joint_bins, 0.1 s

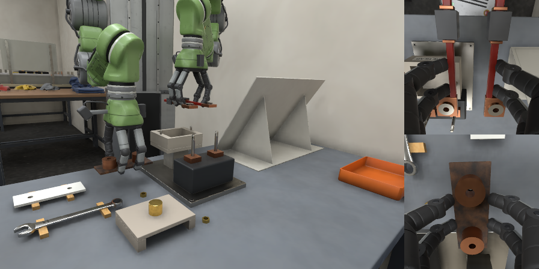R joints -6 -16 23 99 130 134 -56, 391 -167 57, -1 0 -100, -98 -21 1, 38, tips 18 -27 146, 18 27 146, -18 27 146, -18 -27 146. L joints -37 -53 73 95 117 152 75, 281 46 181, 0 0 -100, -20 98 0, 52, tips 18 34 146, 18 -34 146, -18 -34 146, -18 34 146. Torso joints 820. Base. Camera 948 -262 271, -86 45 -25, 46 89 5

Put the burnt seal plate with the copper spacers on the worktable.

130 129 124 126 133 120 132 46 128 128 128 128 128 128 128 128 128 128 128 128 128 128 128 128 128 128 128 75 128 128 128 128 128 128 128 128 128 128 128 128 128 128 128 128
